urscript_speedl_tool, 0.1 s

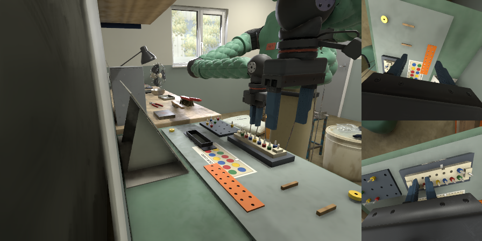R 285 232 694, 0 100 -1, 35 -1 -94, 18. L 215 120 366, 0 100 0, -93 0 -35, 72. Base. Camera 1193, -1 30 95, 100 3 0

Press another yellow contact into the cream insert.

speedl(in_tool([0.031, -0.223, -0.004, 0.00, 0.00, 0.00]), a=5) # right
rq_move(214) # right
speedl(in_tool([0.003, -0.001, 0.001, 0.00, 0.00, 0.00]), a=5) # left
rq_move(89) # left
set_base([0.000, 0.000, 0.00])
